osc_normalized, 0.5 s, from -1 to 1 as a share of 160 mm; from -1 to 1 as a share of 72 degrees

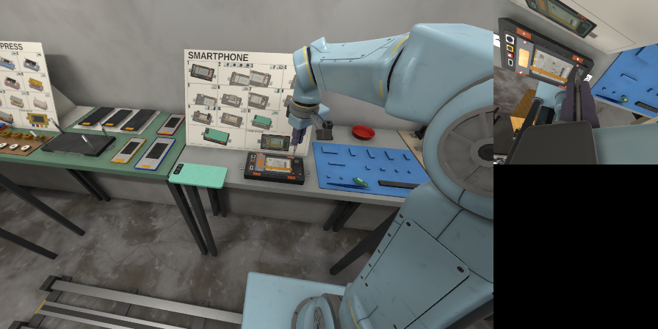R 445 115 102, 1 0 -100, 63 -78 1, 7. Base. Head 8 46. Camera 20 196 427, 69 10 -72, 14 -99 0

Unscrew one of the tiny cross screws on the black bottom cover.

[0.023, 0.004, -0.004, 0.000, -0.003, -0.730, 1.00, 0.000, 0.000, 0.000, 0.000, 0.000]
